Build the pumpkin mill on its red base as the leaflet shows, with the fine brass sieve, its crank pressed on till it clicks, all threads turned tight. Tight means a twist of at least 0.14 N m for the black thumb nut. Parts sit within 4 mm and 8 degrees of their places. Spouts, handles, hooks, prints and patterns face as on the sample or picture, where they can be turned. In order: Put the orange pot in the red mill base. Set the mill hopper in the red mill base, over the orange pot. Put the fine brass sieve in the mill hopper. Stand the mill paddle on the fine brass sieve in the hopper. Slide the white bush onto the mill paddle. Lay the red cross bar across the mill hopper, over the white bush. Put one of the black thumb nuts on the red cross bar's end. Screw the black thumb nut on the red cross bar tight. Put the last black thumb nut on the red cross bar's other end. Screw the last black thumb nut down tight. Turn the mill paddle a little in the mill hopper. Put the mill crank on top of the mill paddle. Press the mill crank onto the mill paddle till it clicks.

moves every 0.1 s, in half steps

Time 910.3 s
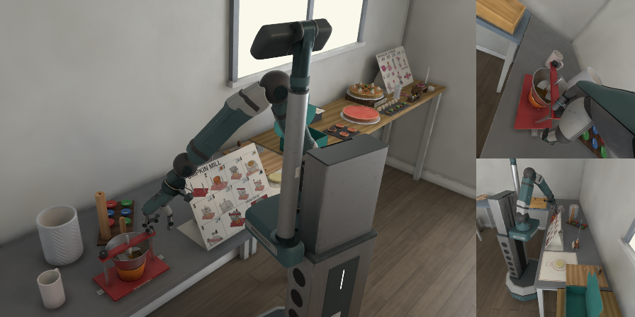C529 R442721532509600502403509479028t515515624i517573625m506544574e532610555

R475500520500506500500i498509501
R486500531500508500500i498509501
R500500535500508500500i498503500
R515500530500506500500i498500500
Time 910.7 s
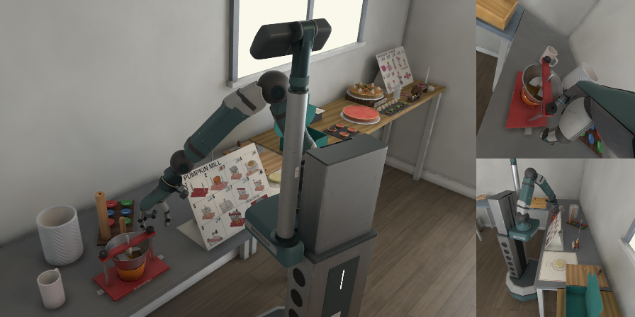C529 R440721538509600501402509484034t515515624i516585626m506544574e530610557

R524500519i498497500
R530500508i499495500
R530500497500498500500i501493500
R526500483500494500500i502491500
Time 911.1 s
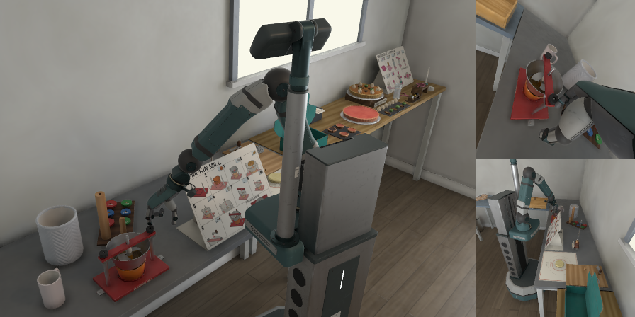C529 R446721539508600501402508484033t515515624i513582625m506543574e534608558

R514500471500492500500i503492500
R501500463501492498500
R492500470501494498500
R494500483500496500500i501503500
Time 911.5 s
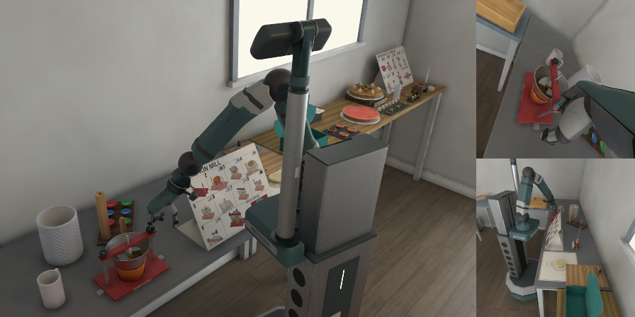C529 R447721534509600502403509480029t515515624i516574625m506543574e535608556

Ri500504500
Ri500505500
hold
Ri499504500
R497500501i499504500
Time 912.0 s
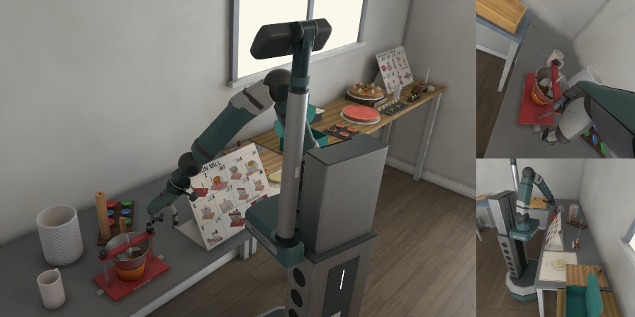C529 R446721533509600502403509479030t515515624i516577625m506544574e534608556

R489500496i499504500
R479500492
R474500497i499505500
R474500505500502500500
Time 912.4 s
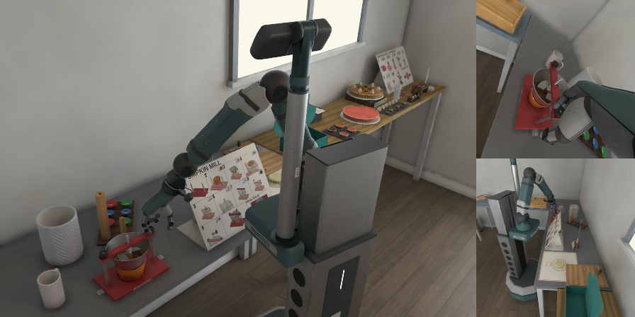C529 R443721532509600502403509479031t515515624i516578625m506544574e532610555

R478500515500504500500i498504500
R482500522500506500500
hold
R498500508i499499500
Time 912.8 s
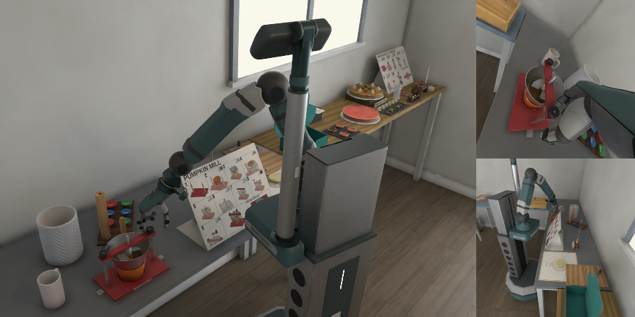C529 R439721535509600501402509482033t515515624i514583625m506544574e529610556

Ri500498501
Ri500497501
R501500503
R503500511500502500500i500496500
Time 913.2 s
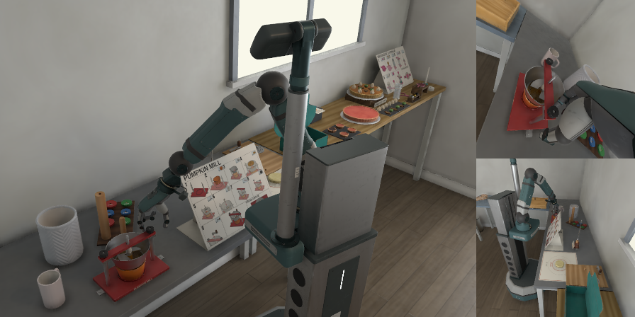C529 R439721535509600502402509482033t515515624i514582626m506544574e529610556

R506500522500504500500
R512500523500504500500i500495499
R521500519500504500500
R526500511i501494499
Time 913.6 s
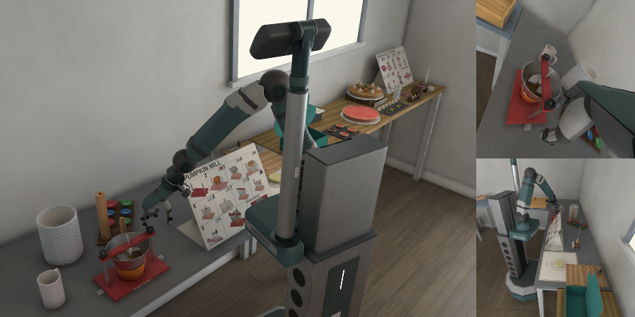C529 R442721539508600501402508485033t515515624i514582625m506544574e531610557

R528500504i502493500
R518500501i502492500
Ri502495500
Ri502495500
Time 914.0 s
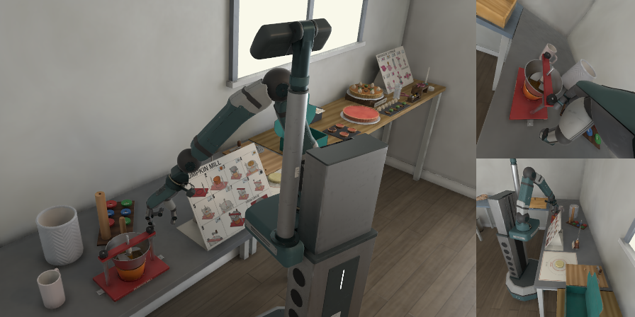C529 R445721540509600501401509485030t515515624i515577625m506544574e534609558

R502500497
R503500495500498500500
R508500491500496500500i501501500
R515500483500496500500
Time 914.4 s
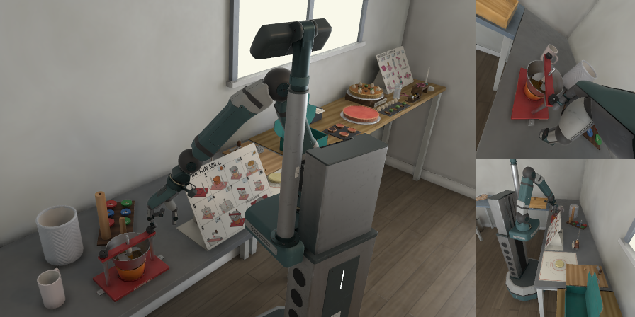C529 R446721539508600501402508484029t515515624i516575625m506544574e535608558

R514500476500494500500i500503500
R506500474500494500500i500504500
R493500475500494500500
R488500477i500505501
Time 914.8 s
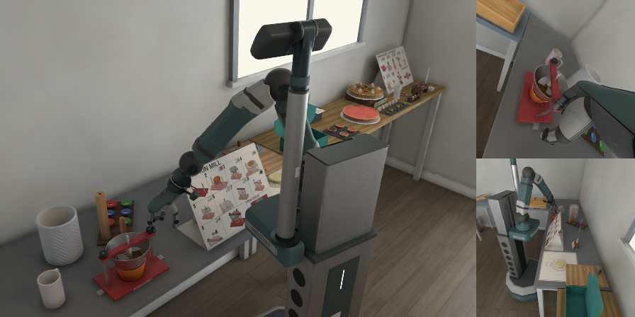C529 R447721534508600502402508480029t515515624i516575625m506544574e535608556

R490500485500498500500i499506501
R495500493500498500500i499507501
R498500499
Ri499505500
R500500500t500505500i499496500
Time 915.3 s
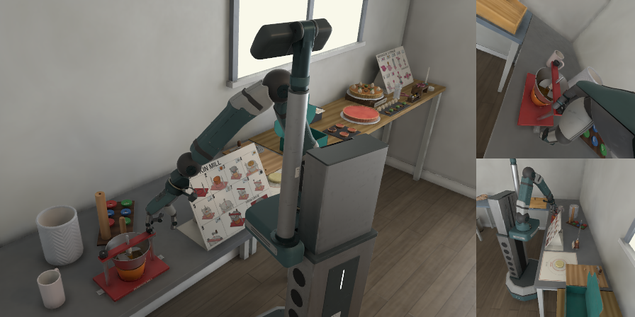C529 R446721532508600502403509478031t515515624i516578626m506544574e534609556

R504500498i499495500
R507500495500498500500t500505500i500494500
R511500493506488506500t500501500i500498500
R509502492510476510500t500509498i501490498m500500499
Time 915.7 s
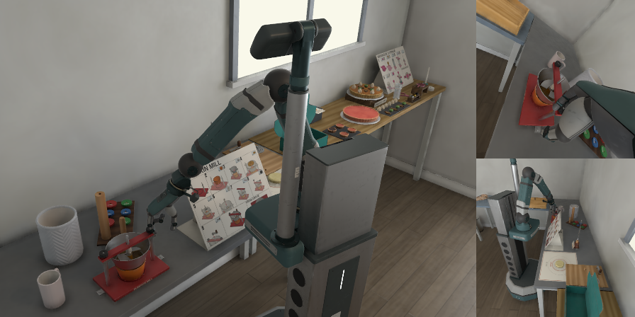C529 R447721532507600504403507475024t515520625i515574626m506543574e535608556

R494502490516468512500t500503500i500498500m501500500
R477500491522464510500t500508499i501490498m500500499
R467502497523462511500t499498501i499502501m500500501
R466502503525462517500i499502500
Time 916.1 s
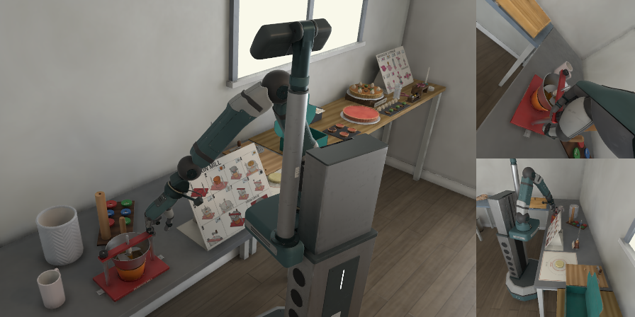C529 R443722531495598519413505452014t515526624i516567625m506543573e533609555

R467506513525462528500
R471510518524466539500t500498500
R483508513515480530500i500501500
hold
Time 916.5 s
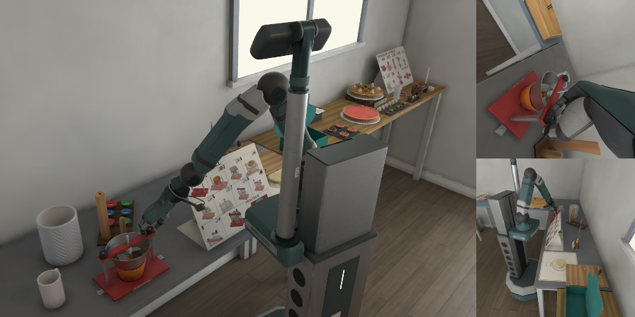C529 R436723534469590530426497433020t515522624i515571625m506543574e530610554

hold
R502500501500500500500
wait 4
R500500500
R500502500
hold
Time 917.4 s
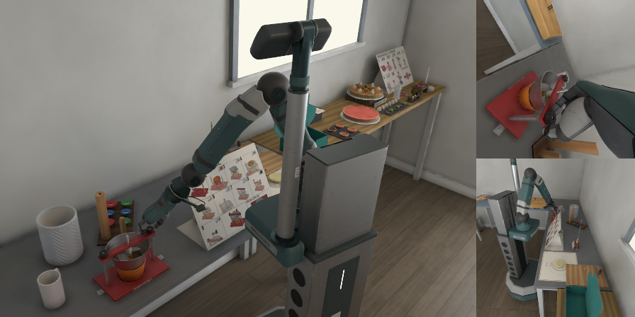C529 R436723534468590530426496433020t515522624i515571625m506543574e530610554

hold
hold
Rt500505500i500495500
hold
Rt500505500i500495500
